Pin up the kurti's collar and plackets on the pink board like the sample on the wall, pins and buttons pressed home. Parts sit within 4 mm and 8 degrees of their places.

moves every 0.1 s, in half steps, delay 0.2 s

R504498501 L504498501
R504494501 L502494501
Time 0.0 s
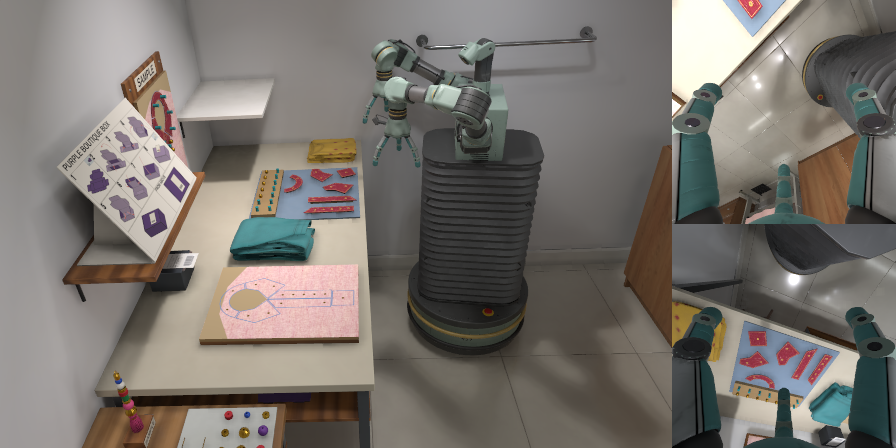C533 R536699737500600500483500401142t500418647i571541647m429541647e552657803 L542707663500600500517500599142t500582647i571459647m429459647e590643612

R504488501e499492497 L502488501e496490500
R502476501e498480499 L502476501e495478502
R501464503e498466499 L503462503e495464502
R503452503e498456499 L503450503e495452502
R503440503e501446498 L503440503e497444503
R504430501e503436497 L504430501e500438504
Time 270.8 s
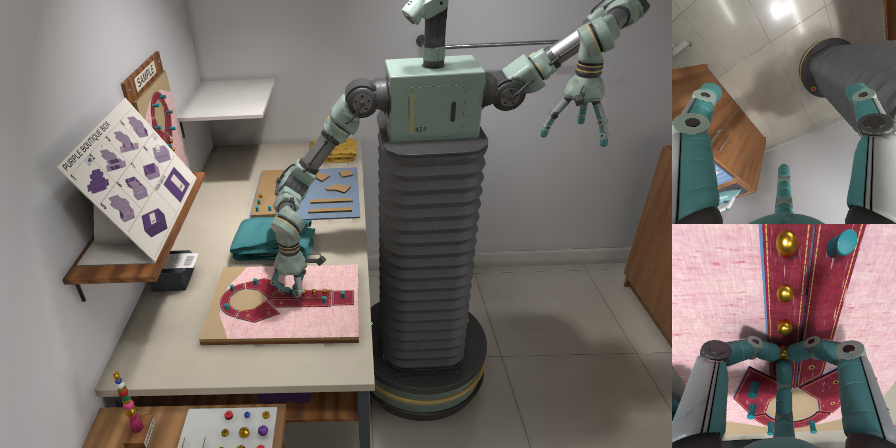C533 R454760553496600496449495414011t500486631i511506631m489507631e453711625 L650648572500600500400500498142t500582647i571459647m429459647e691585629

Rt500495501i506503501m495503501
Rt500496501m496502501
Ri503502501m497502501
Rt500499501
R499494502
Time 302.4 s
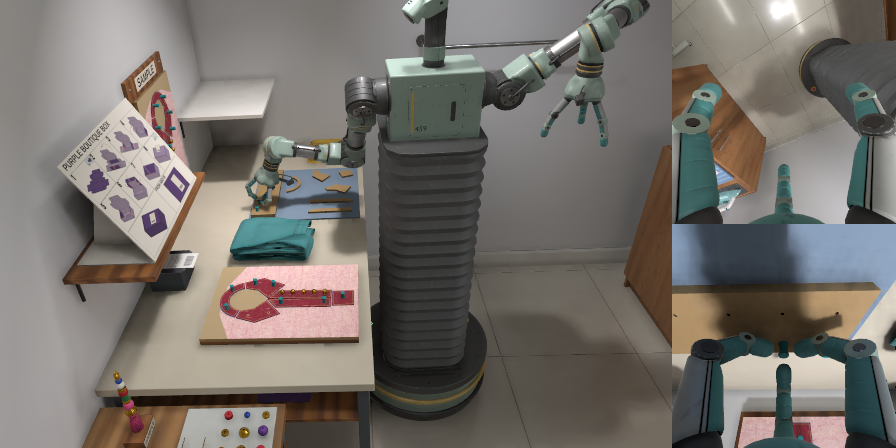C533 R412760689463593500452481414026t500479633i518510632m482510633e502715691 L650648572500600500400500498142t500582647i571459647m429459647e691585629

Rt500505500i496498500m505498500
R499504502t500504500i495497500m505497500
hold
Rt500503500
Rt500500499i498498498m502499498
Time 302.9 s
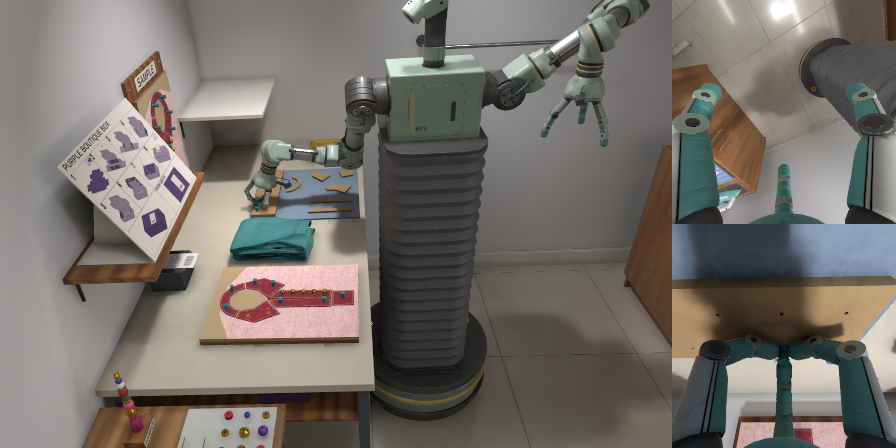C533 R410762689463593501452481414013t500485632i512507633m488507633e501716691 L650648572500600500400500498142t500582647i571459647m429459647e691585629

Rt500502498i495497496m505497496
Rt500504497i493495494m507496494
R499494502i493496495
R499486502m505497496
R499476502500500506500
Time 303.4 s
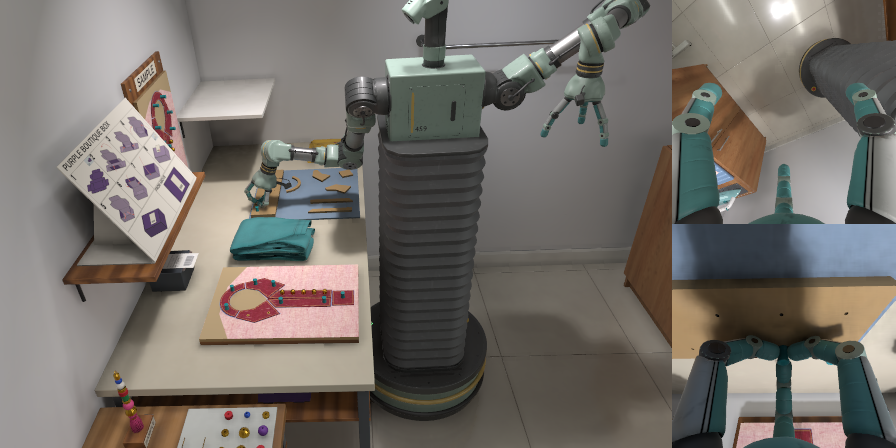C533 R410762689463593500452481414010t500486632i511507632m490506632e501716691 L650648572500600500400500498142t500582647i571459647m429459647e691585629

R500470500501500511500i494495495
R500476500e515504498
Re509504496
Rt500503498i496496497m501500500
hold
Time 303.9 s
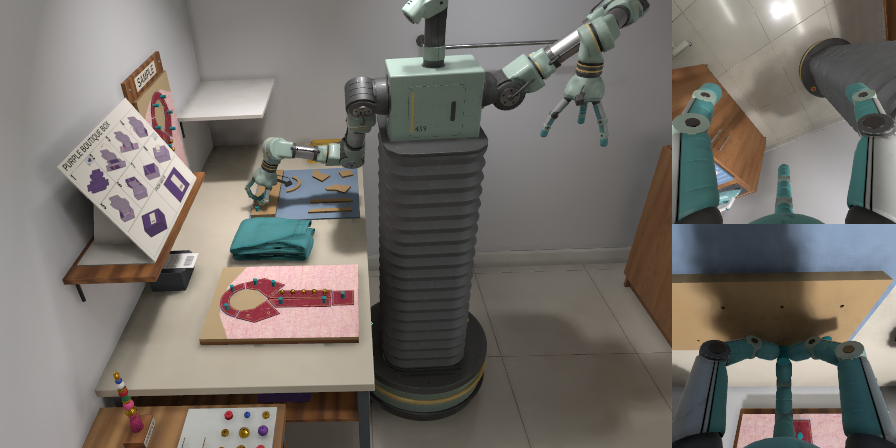C533 R410758689459591501453480414009t500486632i511507632m491505631e503716691 L650648572500600500400500498142t500582647i571459647m429459647e691585629

R499498502
Rm501499500
hold
R500494500t500504497i495495496m503498498
R501478498t500507495i490493492m508495494
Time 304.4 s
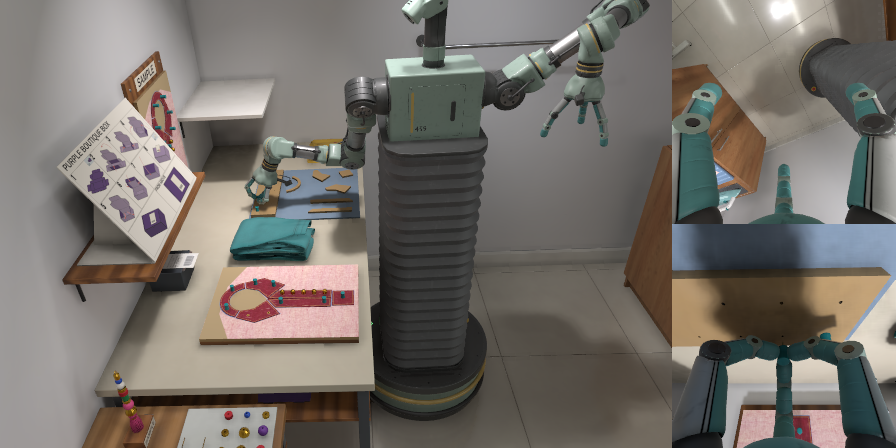C533 R410758689459591501453479414009t500486632i511507632m491506631e504716691 L649648572500600500400500498142t500582647i571459647m429459647e691585629

R500456494500498500500t500510493i487490489m511493492
R498432477501496498500e481480522
R499414454499496496500t500510493i487490489e468474526
R500406421500494494500m509494494e449472525
R499410392498492491500e432468520
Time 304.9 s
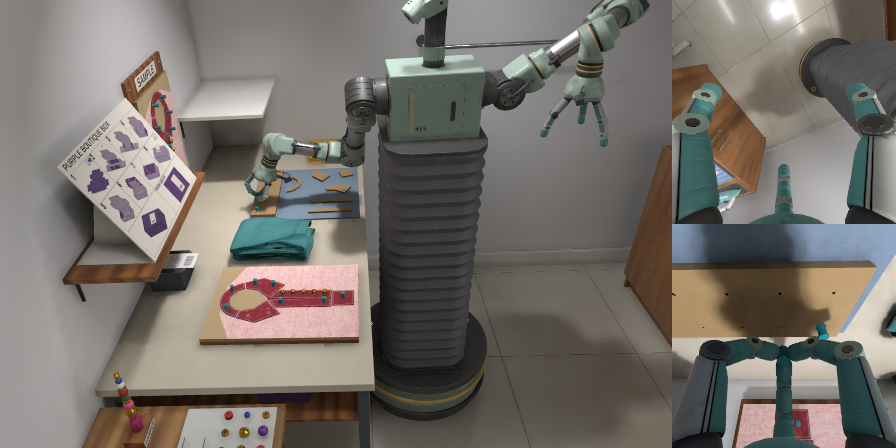C533 R410751687459591501454480414007t500486632i510506632m492505630e501713694 L650648572500600500400500498142t500582647i571459647m429459647e691585629

R501434365501490490500t500511492i486490487m510494493e420476504
R500460346499490489500t500513490i484489485m511493491e411486485
R500482338501490490500t500512491i485489486m510493492e405494467
R499494334499492489500t500511492i487490488m508494494e400496455
R502498332501492490500e395494445
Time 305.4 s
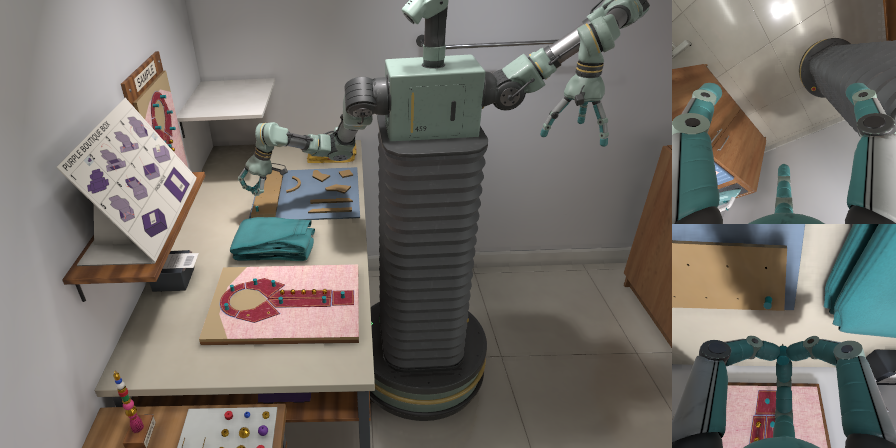C533 R410737664464593498458482411007t500486632i510506632m492505630e487709694 L650648572500600500400500498142t500582647i571459647m429459647e691585629

R506498331501492490500e391490438
R512498331501490490500e391486430
R520496333501490490500e391480421
R528496335499490489500e395476414
R534496337499492489500e399474407
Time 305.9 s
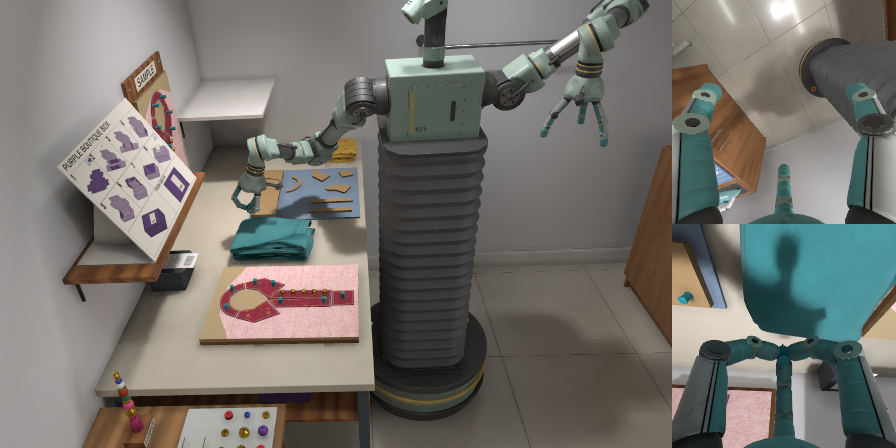C533 R412737630471596497462486409007t500486632i511506632m492505631e465707682 L649648572500600500400500498142t500582647i571459647m429459647e691585629

R539498339499492489500t500512490i485489485m509493493e405472396
R543498340501492490500t500514489i483488483m511492491e410470385
R547498341501490490500t500515488i481487481m513491490e421470374
R548500339501490490500e435474363
R547506341501490490500e455484356
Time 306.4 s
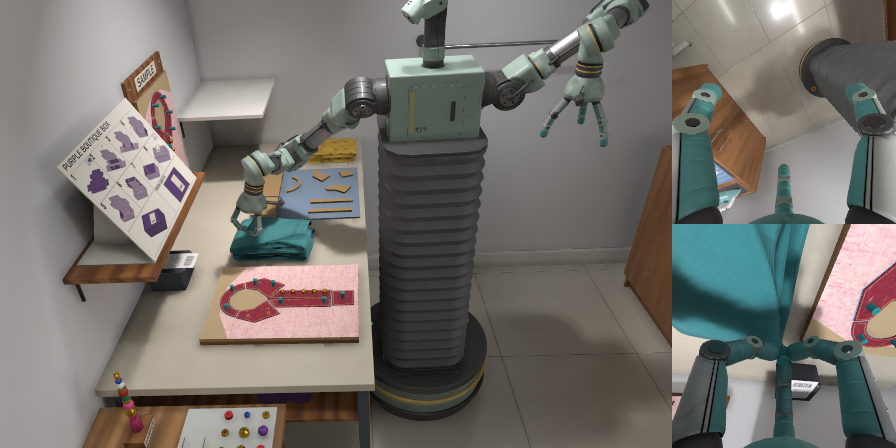C533 R419738597478597496467489406007t500486631i511505632m492505630e446702661 L649648572500600500400500498142t500582647i571459647m429459647e691585629

R547514341501490490500e476496350
R547522343501490490500e502512347
R547530343501490490500e526524343
R545538347501490490500e548532343
R544544352500490492500e566534348
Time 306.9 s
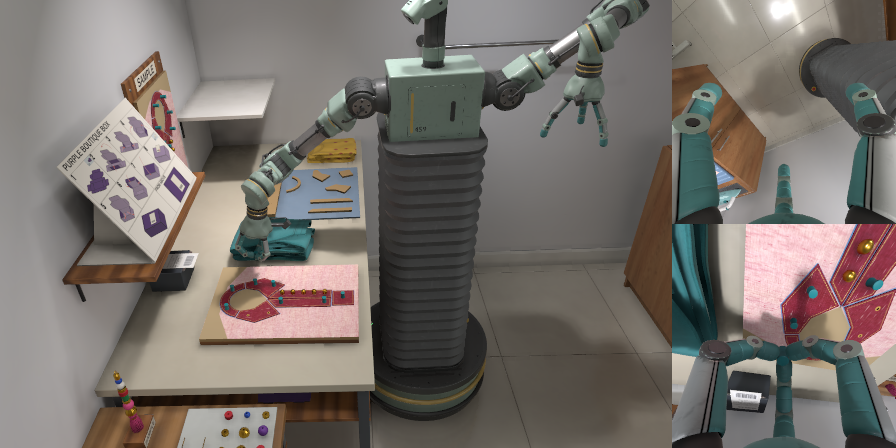C533 R427740568484599497472492404007t500486631i511505632m492505631e441700638 L649648572500600500400500498142t500582647i571459647m429459647e691585629

R541548368500492492500
R538550388500492494500
R529550419499494496500t501515487m512490490
R520550450
R511540476
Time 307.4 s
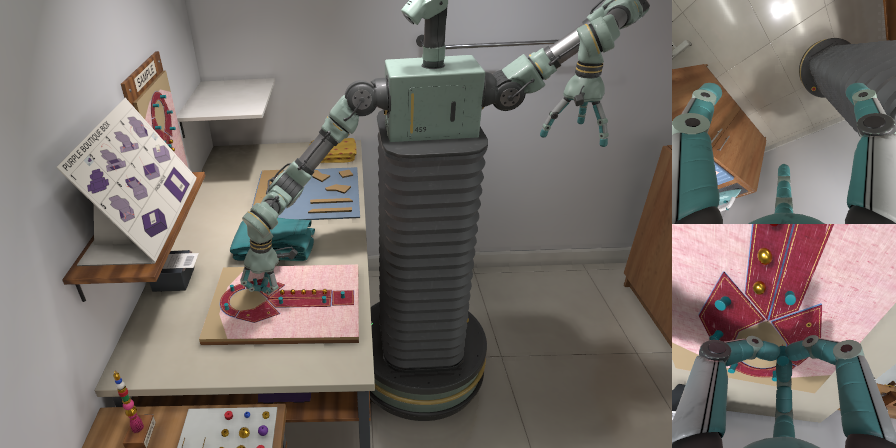C533 R435749540490599498476496403007t500486631i511505632m492505631e451705610 L649648572500600500400500498142t500582647i571459647m429459647e691585629

R505530491498498499500t501514488i483489483m510491492
R501516498t501511491i486491487m506493496
R502508501
hold
R501500502
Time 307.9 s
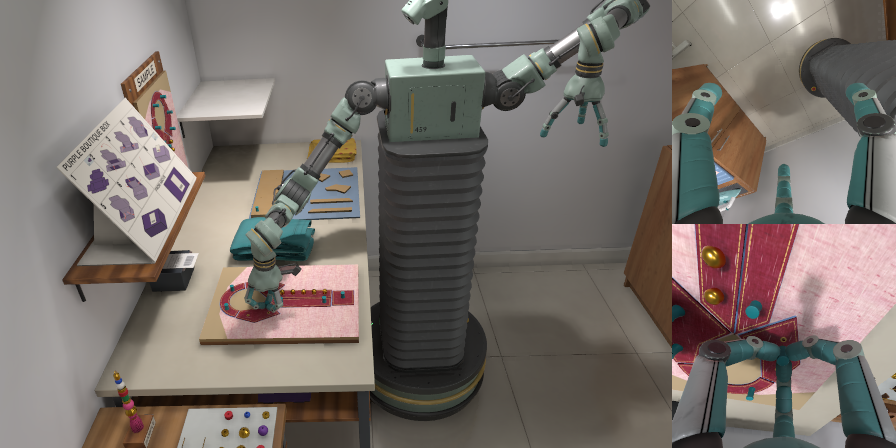C533 R437757533491600497478496402007t500486631i511505632m492504631e456706604 L649648572500600500400500498142t500582647i571459647m429459647e691585629

hold
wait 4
R501496502
R503496503
hold
hold
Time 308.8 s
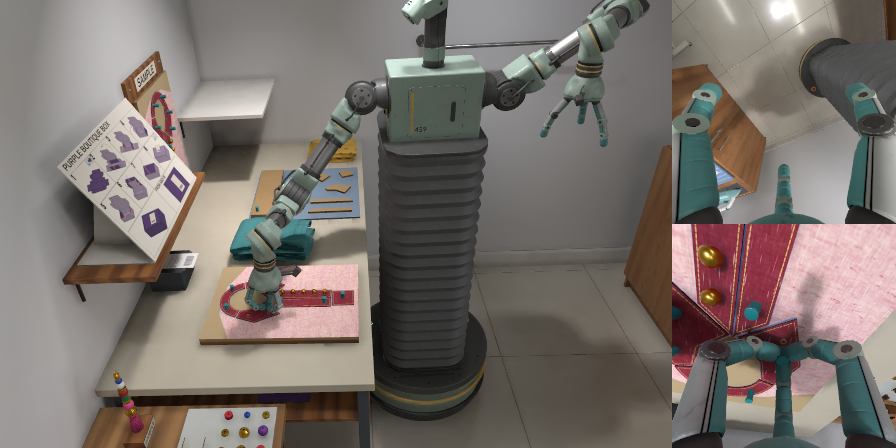C533 R437757533491600497478495402007t500486631i510505631m491504632e456707604 L649648572500600500400500498142t500582647i571459647m429459647e691585629

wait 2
R501500502
R502502501
R501506502
R501506502
R501508502
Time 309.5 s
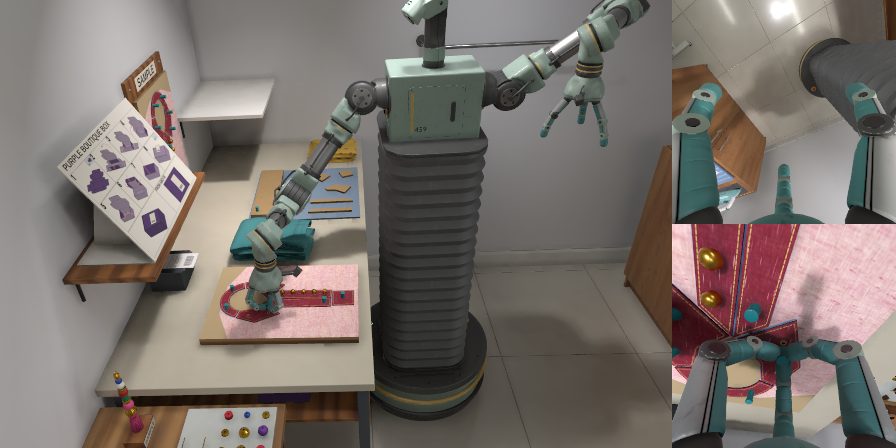C533 R438758533491600497478495402007t500486631i510505631m491504632e456707604 L649648572500600500400500498142t500582647i571459647m429459647e691585629

R501506502
R501504502
Rt501512491i486491487m507492495
Rt501514490i484490485m509491493
R499502502t501515488i482489482m511490490
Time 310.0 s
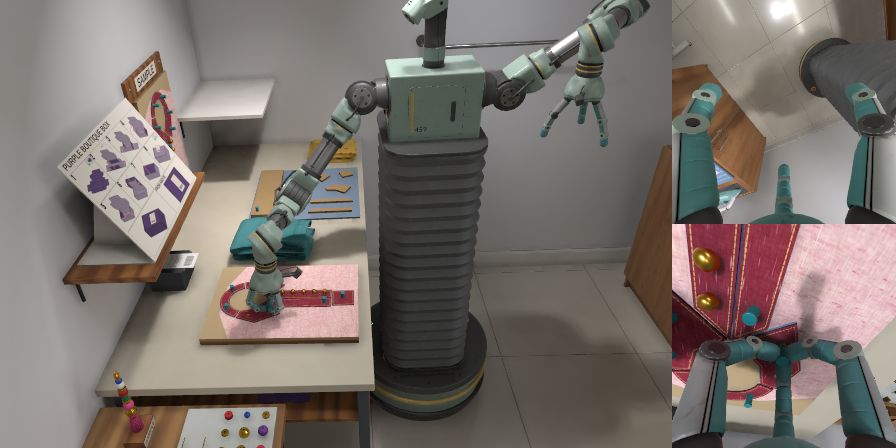C533 R438759533491600497478495402007t500486631i510505631m491505632e457707604 L649648572500600500400500498142t500582647i571459647m429459647e691585629

Rt501515487m512490489
Rt501515488
R499504502t501515488i482488482m512490490
R499512502
R499522502
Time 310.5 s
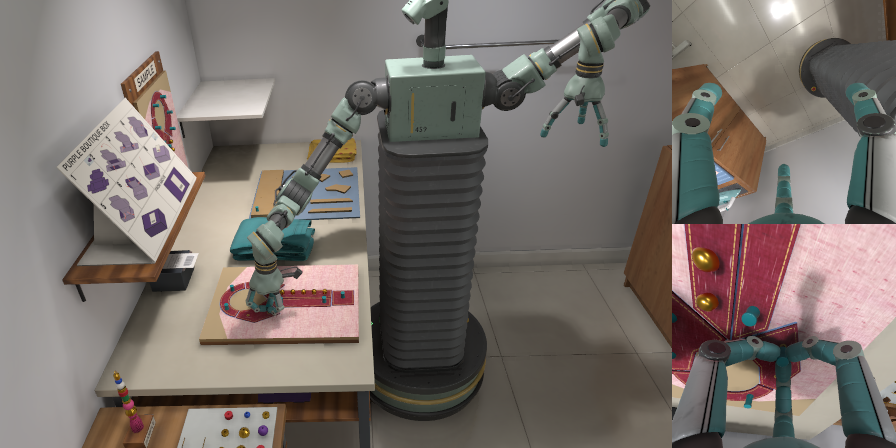C533 R438759533491600497478495402007t500487631i510505631m491504631e457707604 L650648572500600500400500498142t500582647i571459647m429459647e691585629

R499530502
R499532502
R499534504
R499532504t500514491i482490485m519491482
hold
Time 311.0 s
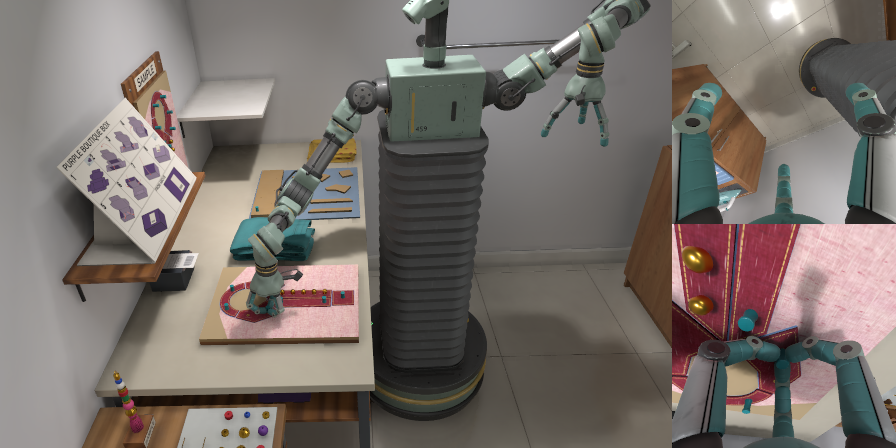C533 R438762533491600496478494402006t500487629i509505629m490503630e457708604 L650648572500600500400500498142t500582647i571459647m429459647e691585629

Rt500512495i483490487m518491486
hold
hold
hold
hold
hold
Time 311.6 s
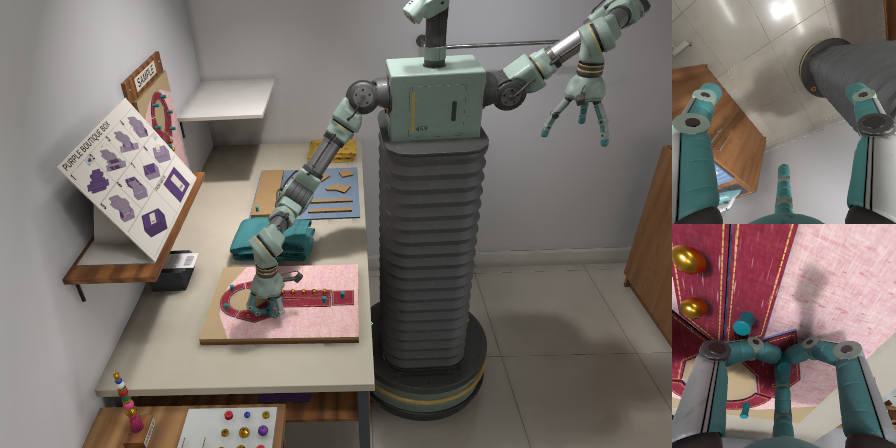C533 R438763533492600496478494403006t500488628i509505629m490504630e457708604 L650648572500600500400500498142t500582647i571459647m429459647e691585629

R498520506
hold
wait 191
R498508506
R498496506t500509495i487492490m515493489
R498490506t500503498i495497497m506497497
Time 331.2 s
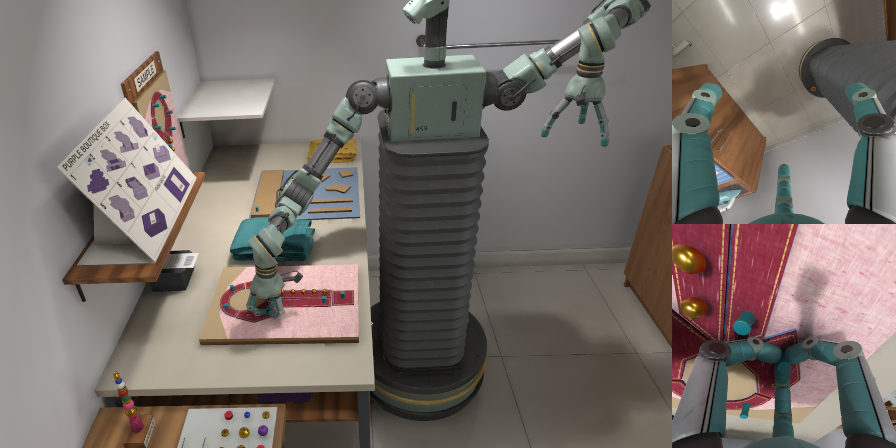C533 R438763533492600496478494402006t500488629i509505629m490504630e457708603 L650648572500600500400500498142t500582647i571459647m429459647e691585629

R498488506t500499500i500500499m500499500
R499484504t500498499i501501499m499501499
R501480504t500497499i502502500m498501500
R501468502t500496499i503502499m497502499
R501458502t500494502i507504502m493505501
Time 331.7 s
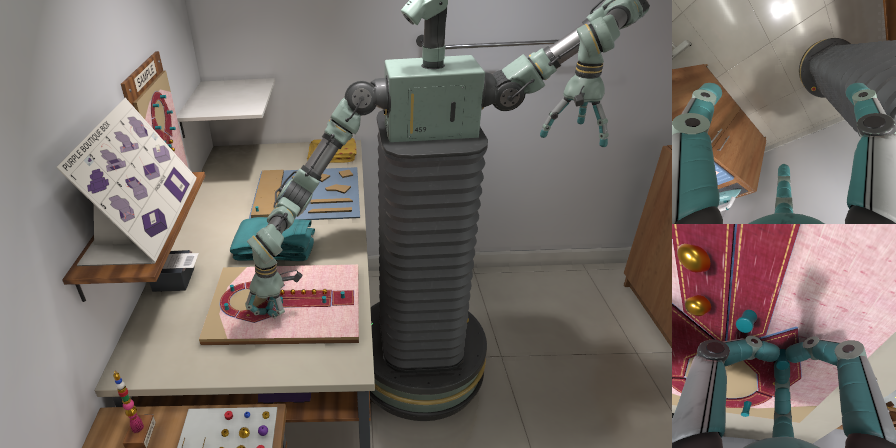C533 R437762533492600497479495402010t500485629i511506630m488505631e457708604 L649648572500600500400500498142t500582647i571459647m429459647e691585629

R501464502t500496502
R499476502t500498503
Rt500499502i502501502m499502501
Rm500501501
hold
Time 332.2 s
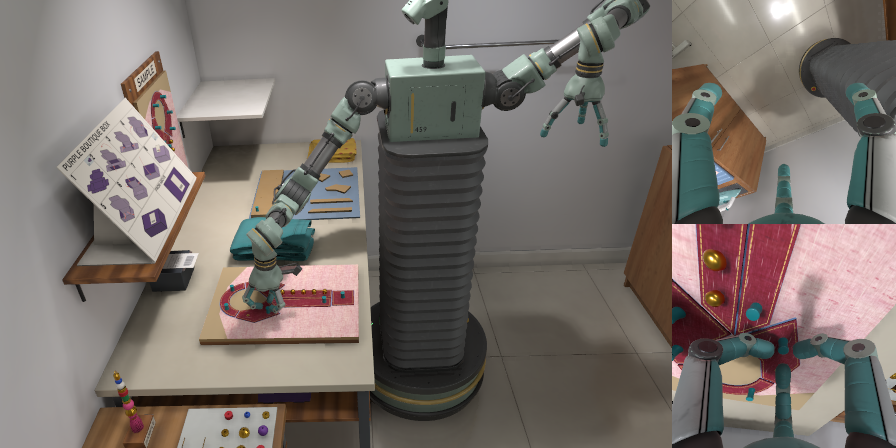C533 R438756533491600497478495402025t500479632i517510631m482510632e456706604 L649648572500600500400500498142t500582647i571459647m429459647e691585629

hold
R502494501503500490500
R502492501505500483500t500505500i496498500m504498500
R500492500505500483500i496497500e503490476
R499494502503500488500t500505500i495497500m505498500
Rt500504500i495497500m505498500
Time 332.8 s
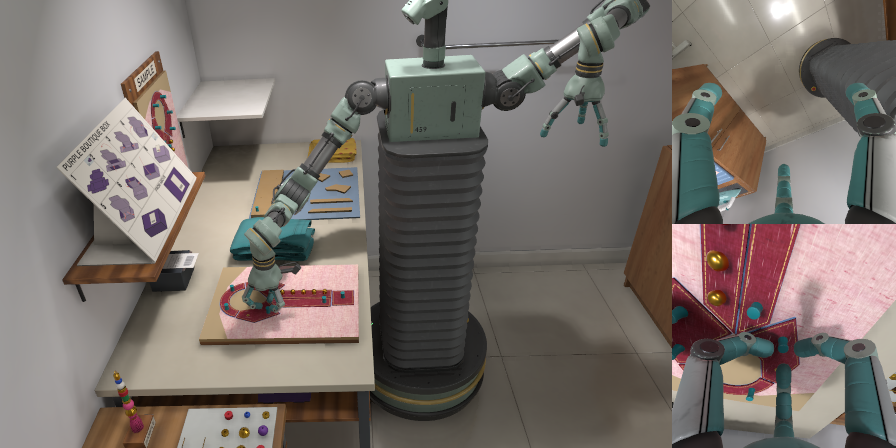C533 R438755533496600499478498402022t500481633i516510633m483509633e455705602 L649648572500600500400500498142t500582647i571459647m429459647e691585629

Rt500504500i495497500m504497500
R501498502t500504500i495497500m504497500
Rt500504500i495497500m504497500
Rt500504500i495497500m505497500
Rt500505500i495497500m505497500
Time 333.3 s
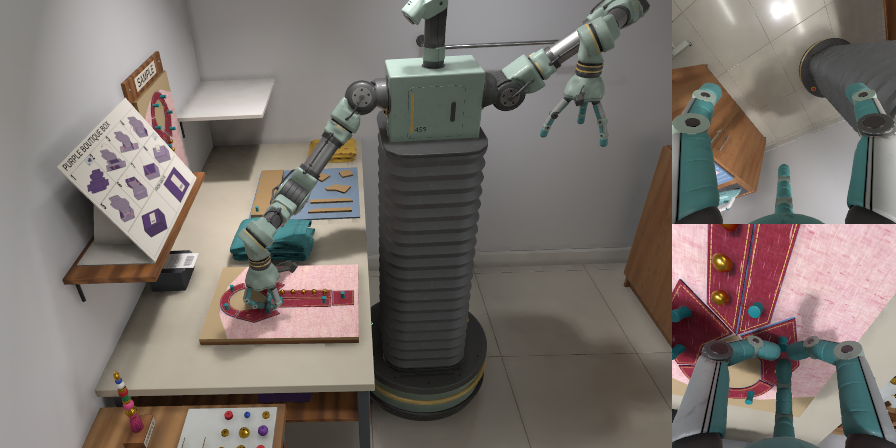C533 R438755533500600500478500402007t500488633i509505633m490506633e456705601 L649648572500600500400500498142t500582647i571459647m429459647e691585629

Rt500505500m505497499
R501498502t500503500i498499499m502499499
R501508502t500503498i494497496m505498497
R501520502m505497496
R501530502
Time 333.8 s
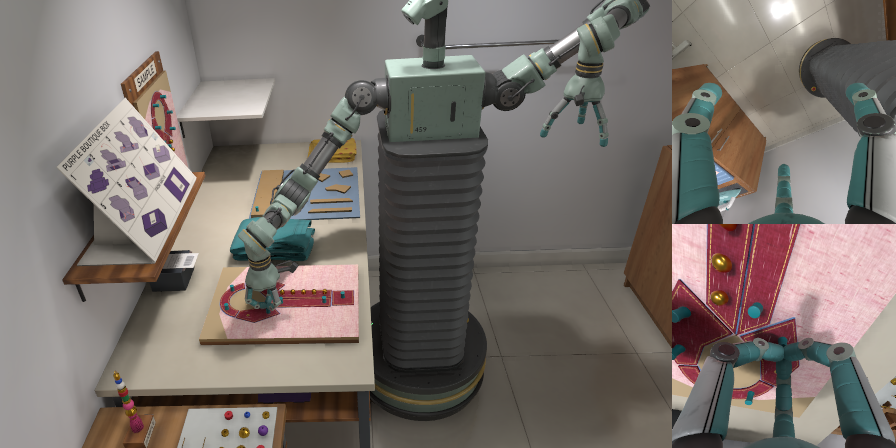C533 R438755533500600500478500402000t500492634i506504635m493504634e456705601 L649648572500600500400500498142t500582647i571459647m429459647e691585629

R501532502t500503498
R501532504t500505497i492496495m508496495
R501526504t500510494i486493490m514493490
R501504504t500514491i481490484m519490485
R500484506t500513491m518490485
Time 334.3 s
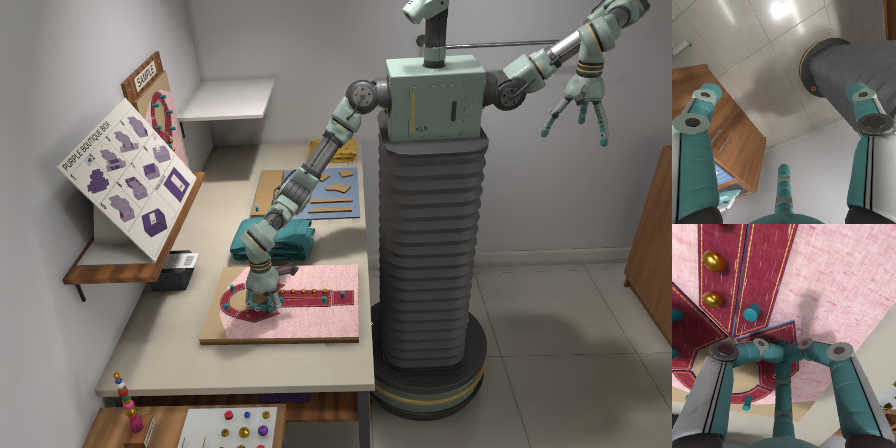C533 R438758533499600499478499402000t500493631i506502632m494503632e456705601 L650648573500600500400500498142t500582647i571459647m429459647e691585629

R498480506
hold
hold
R503490505
hold
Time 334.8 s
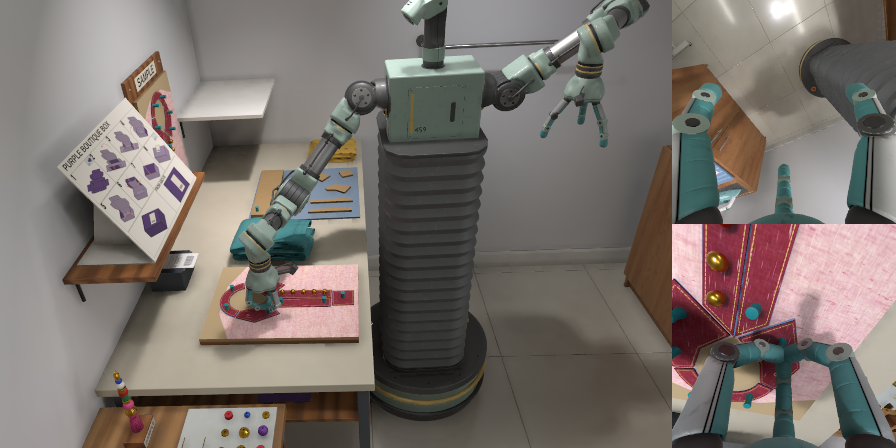C533 R437757533500600500478500402000t500493632i505503633m494503632e456705601 L649648571500600500400500498142t500582647i571459647m429459647e691585629

hold
hold
R500498500t500511492i483491486m516491486
R501498498t500507495i488494491m510494491
Rt500502498i494498496m505497496
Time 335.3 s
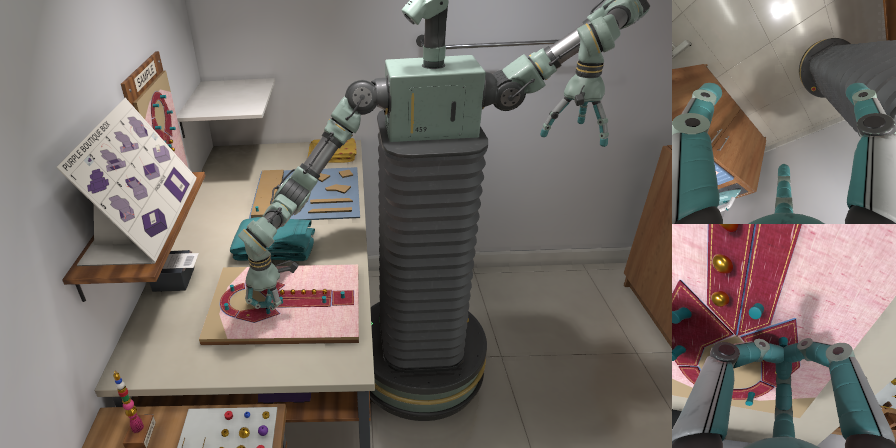C533 R438756534500600500478500402000t500493632i505503633m494503632e455705601 L650648572500600500400500498142t500582647i571459647m429459647e691585629

Rt500500499i496499498m502498498
Rm502498498
Ri496499497
hold
Ri497499497
R499488510t500500499i498500498m501499498
R495470526499502502500t500494500i505504499m495503499
R488454551499504504500t500488501i512508500m488506500
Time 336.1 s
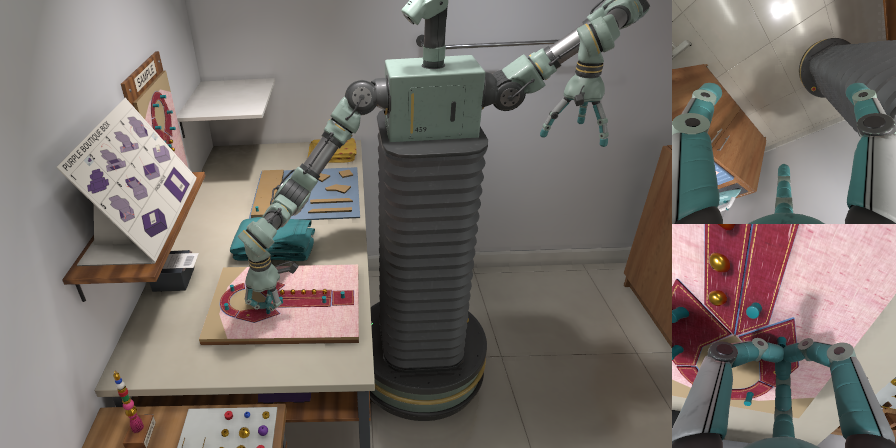C533 R438756533500600500478500402000t500492632i506503633m493503633e456705601 L649648572500600500400500498142t500582647i571459647m429459647e691585629

R480444579498506506500t500487500i513508500m487507500e458496573
R471442608498506508500t500492500e446490603
R464440633497508510500m496503500e436478630
R460442649499510510500e434468646
R460446657499510510500m501501500e444462653
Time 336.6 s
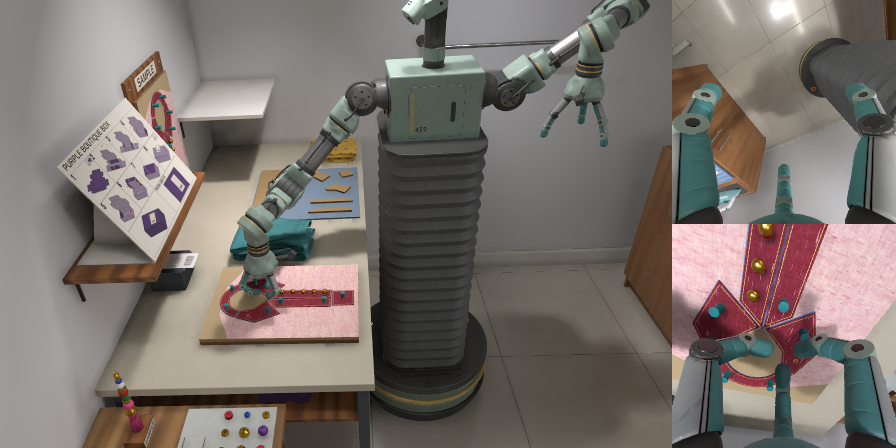C533 R434747546496600498475498403028t500478632i519511632m480510632e447704617 L649648572500600500400500498142t500582647i571459647m429459647e691585629

R461456659499510510500i500499500e463468654
R461464661499510512500t500501500e488478654
R458474663499510512500i499499500e511494651
R457484667499510512500e535508647
R456492669499510512500e551512643
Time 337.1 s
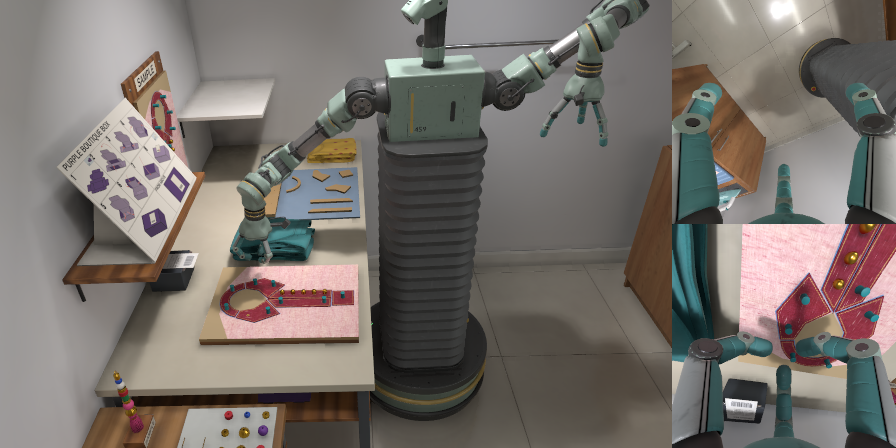C533 R426738576489599497469494405029t500478632i520511632m481511632e441699648 L649648572500600500400500498142t500582647i571459647m429459647e691585629

R456496669501510513500e560504642
R456496669501510513500e571504632
R458496669501510513500e585512618
R465498669501512513500e600524603
R474498671501512513500e609528591
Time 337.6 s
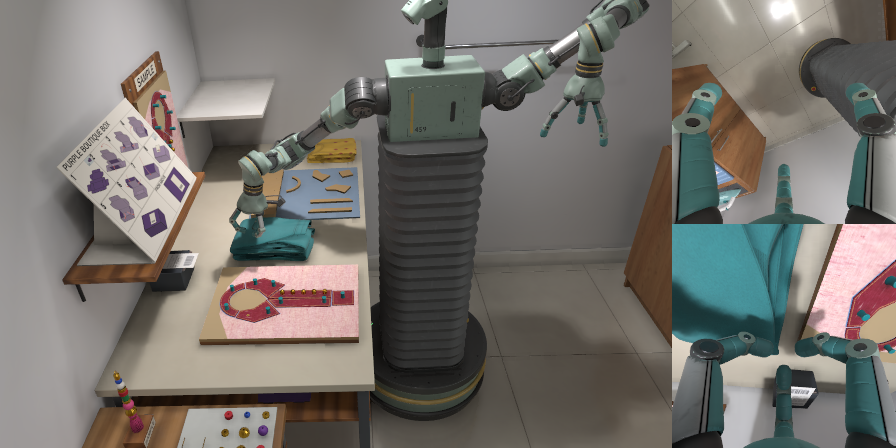C533 R418737605482598497464490407028t500478632i519511632m481511632e450701671 L649648572500600500400500498142t500582647i571459647m429459647e691585629

R485498672501510513500e616528581
R493498673501510513500e621524574
R499502672500510515500e624524560
R504510671500510515500e624522547
R504530663501510513500e622532524
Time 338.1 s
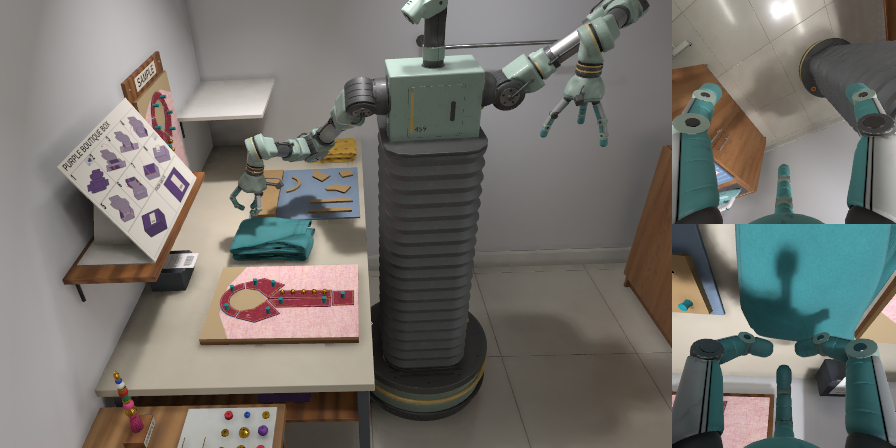C533 R413737642473596497458486410028t500478632i519511632m481511632e476706692 L649648572500600500400500498142t500582647i571459647m429459647e691585629

R504556647501510513500e617542498
R504580619501510511500e602548477
R504592588502508509500e584546468
R503588557502506507500
R502576530
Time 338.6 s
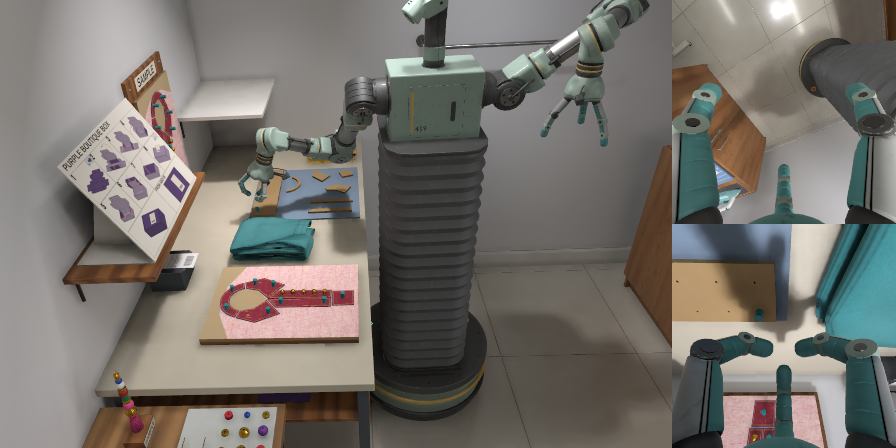C533 R413746671465594499453482413028t500478632i519511632m481511632e498714692 L650648572500600500400500498142t500582647i571459647m429459647e691585629

R501554513
hold
R499512502
hold
hold
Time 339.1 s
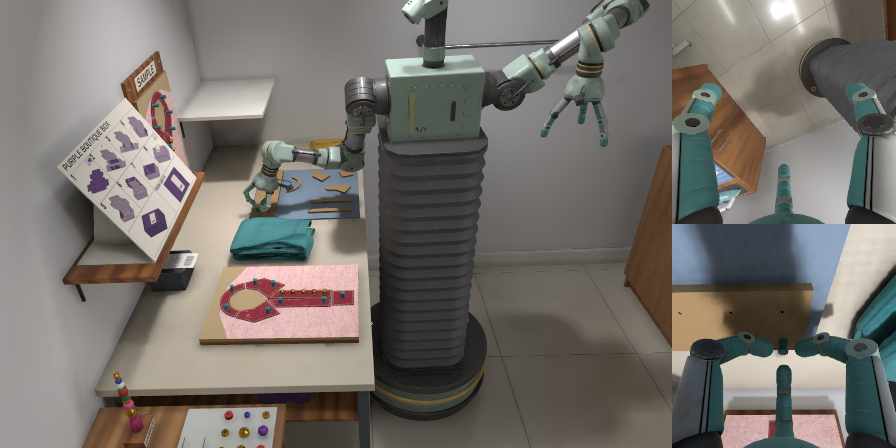C533 R413758676463593500452481414028t500478632i519511632m481511632e502717689 L650648572500600500400500498142t500582647i571459647m429459647e691585629

hold
R489508501
R479518500
R477524500
R483522501t500504500i497498500m503498500
R493514502t500511500i491495500m510494500
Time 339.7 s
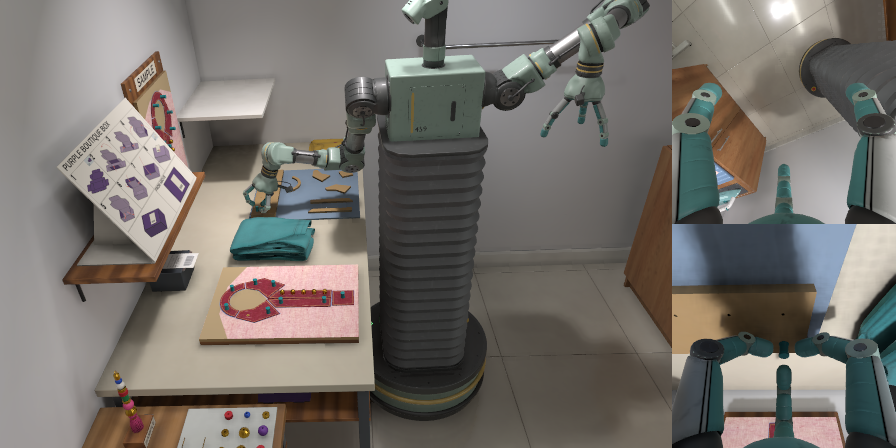C533 R412760676463593500452481414028t500478632i519511632m481511632e501718688 L650648572500600500400500498142t500582647i571459647m429459647e691585629

Rt500501499i498499498m502499499
Rt500502498i495497497m505497497
Rt500504498i493496496m506496496
R499494502
R500486500499500502500t500503499i496498499m503498499
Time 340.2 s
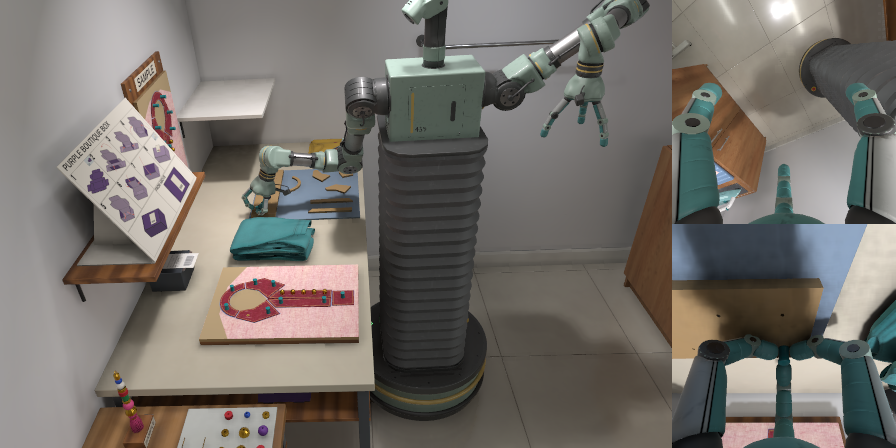C533 R410762676463593501452481414014t500484631i512507630m487507630e500718687 L650648572500600500400500498142t500582647i571459647m429459647e691585629

R500476500500500506500t500502499i497498499m502499499e506500500
R500470500499500510500i498498498m501500499e513502499
R499474502e513502499
R499484502
Rt500503499i497498498m503499499
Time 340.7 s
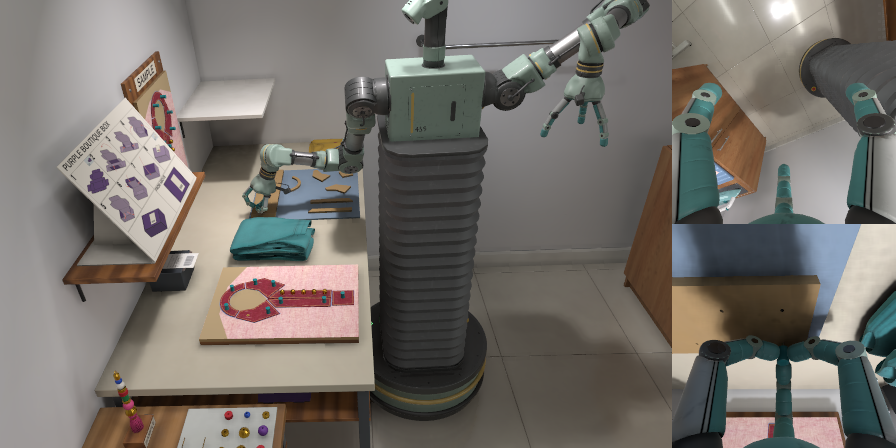C533 R410759676460592501453480414010t500486631i511506631m489506630e502718687 L650648572500600500400500498142t500582647i571459647m429459647e691585629

Ri497498499
hold
Ri497497498
hold
hold
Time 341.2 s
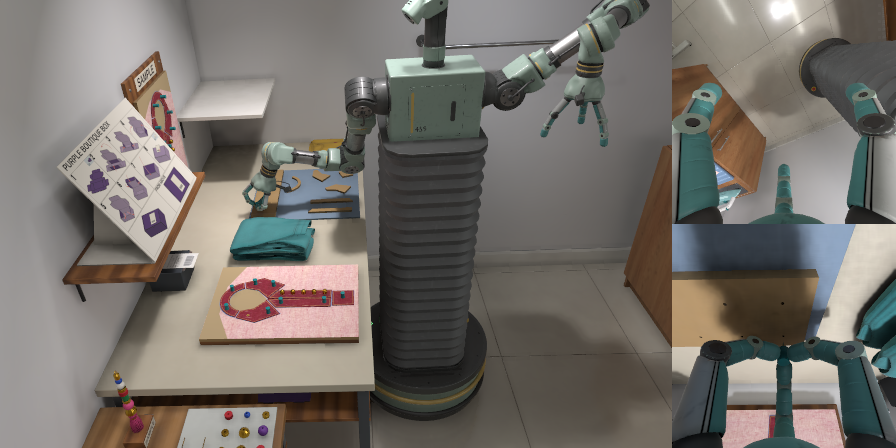C533 R410758676459591500453479414009t500487632i510507631m489507630e502718687 L650648572500600500400500498142t500582647i571459647m429459647e691585629

R499500502
hold
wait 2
R498478499t500505497i493495495m505496497
R498456493t500509494i488493490m510494493
R498428477501500498500t500510493i487492489m511493492
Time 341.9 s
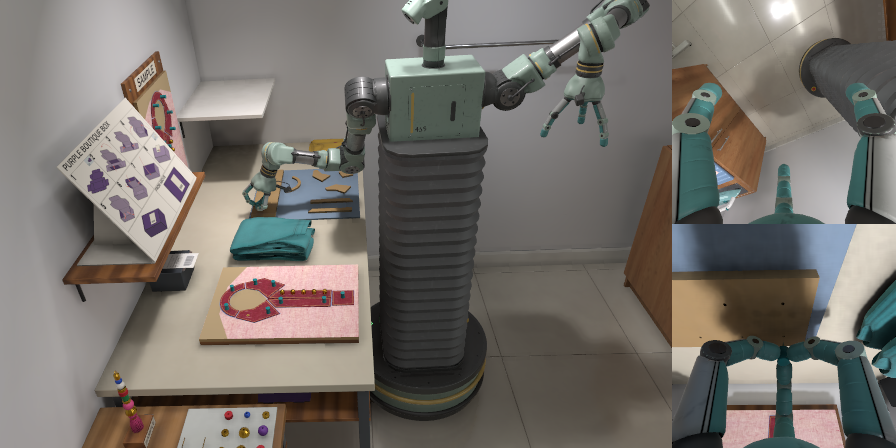C533 R410758676459591500453479414009t500487632i510506631m489506630e502718687 L650648572500600500400500498142t500582647i571459647m429459647e691585629

R499414454501500496500e454480516
R498408420500498492500m510495493e429478509
R495410393501498490500e408476501
R494434365499500489500t500511492i486490488m512494492e394478485
R495460347501500490500t500513491i485489486m514493490e391484465
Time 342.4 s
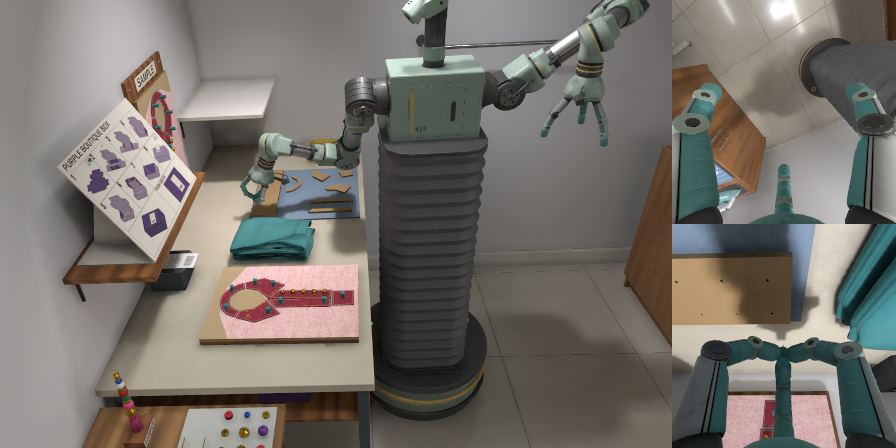C533 R410746670460592501453480414008t500487631i509506631m490505630e496715690 L650648572500600500400500498142t500582647i571459647m429459647e691585629

R498482337499500489500t500514489i483488483m516492488e390490448
R502492332499500489500t500511492i487490487m512495492e389488437
R506496331499500489500t500510493i488491489m511496494e378466445
R512496333499500487500e373452443
R516496334499500487500t500511492i487490488m512495493e376450430
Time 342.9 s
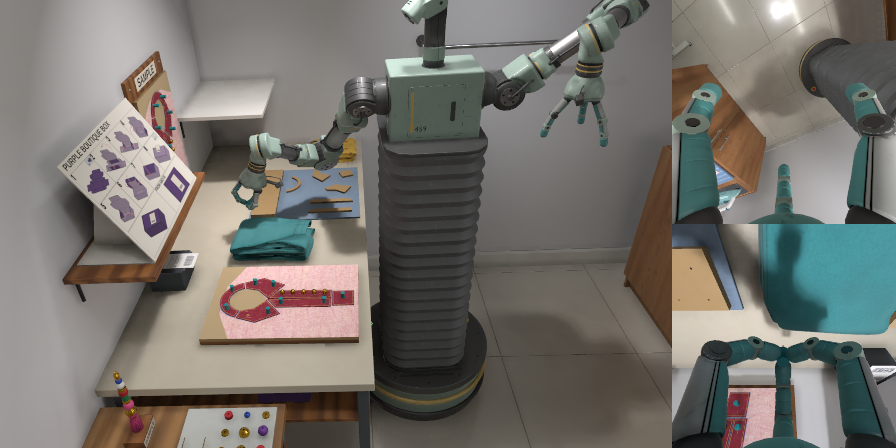C533 R410737638467594500452484414007t500487631i509506631m490505630e471711682 L649648572500600500400500498142t500582647i571459647m429459647e691585629

R520498335499500487500t500512491i485489486m514494491e386456410
R522498334499502489500t500513490i484488484m515493489e398464390
R522498334499502489500t500514489i483488483m516492488e410466379
R522498336499500489500e424470366
R522500336499500489500e440474358
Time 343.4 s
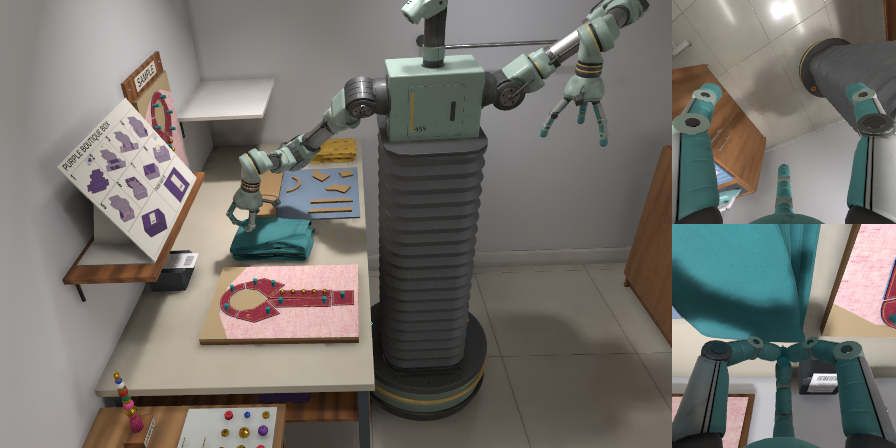C533 R413737607474597501451488414007t500487632i510506631m490505630e452704669 L649648572500600500400500498142t500582647i571459647m429459647e691585629

R522506336499500489500e461484352
R522512336499500489500e482494343
R521522338497500489500e508508340
R521530338497500489500e530518336
R522538340497500489500e549520335
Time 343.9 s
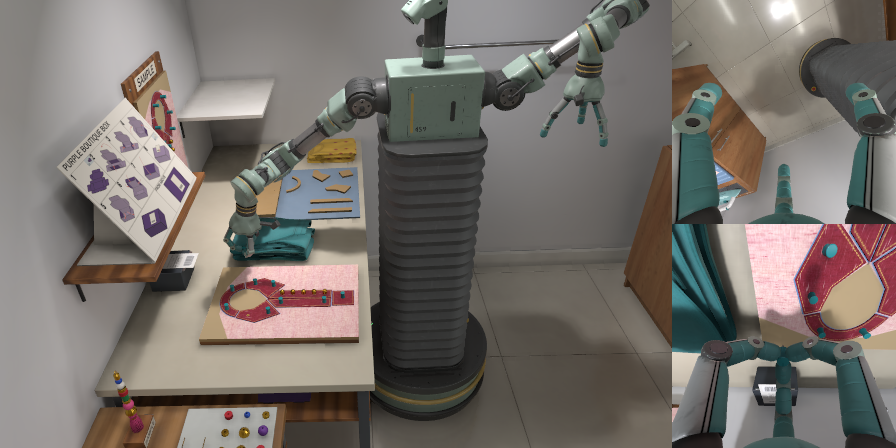C533 R417740571482598502450492414007t500487632i510505631m490505630e440699634 L649648572500600500400500498142t500582647i571459647m429459647e691585629

R523544346496498491500e560516338
R522548363498498491500
R521550383498498493500
R517550418
R513548446497498497500
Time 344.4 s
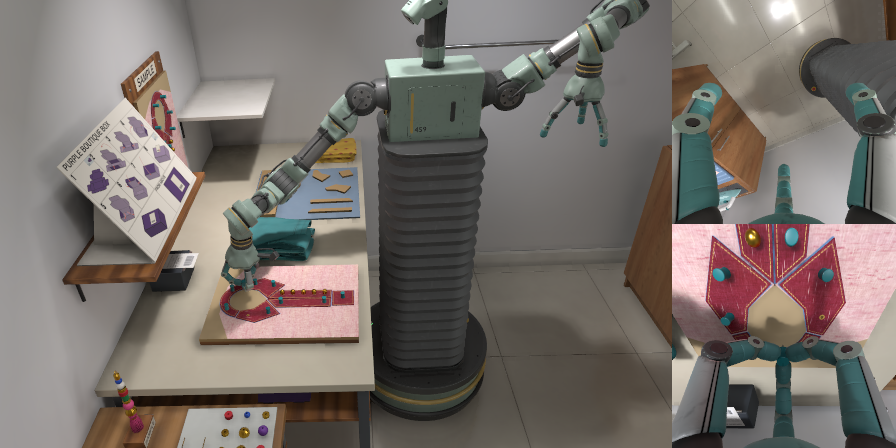C533 R421748541489599501449496414007t500487632i510505631m490505630e450701604 L649648572500600500400500498142t500582647i571459647m429459647e691585629

R508540473
R505530489t500513490i484490484m514494491
R502518499t500510492i487492488m510497494
hold
hold
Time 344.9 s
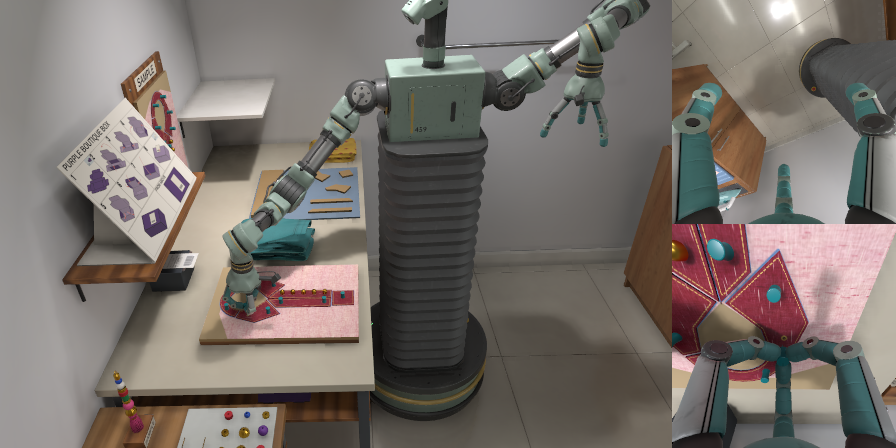C533 R423757532491600500449496414007t500487632i510506631m490505630e453700597 L649648572500600500400500498142t500582647i571459647m429459647e691585629

hold
hold
R501498502
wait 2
R502500501
R504500501
R504500501
